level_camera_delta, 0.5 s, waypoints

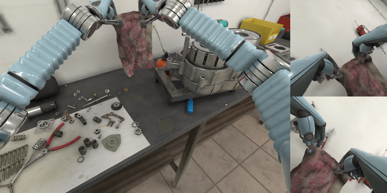R -12 161 696, -19 82 54, -32 -57 76, 0, tips 17 83 125, 18 94 128, 6 70 80, -10 65 58, -22 62 51. L -118 160 646, 22 80 57, 5 57 -82, 0, tips 17 -82 126, 17 -96 128, 6 -64 78, -7 -154 123, -21 -61 53. Head -19 41. Camera 1356, 0 66 75, 100 0 0

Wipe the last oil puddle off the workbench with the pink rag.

R499500500501500500500t501518491i505476490m501499497r500500500l501500500 L500500502501499500500t502479491i505523490m501502493r500500500l500500500 E501500
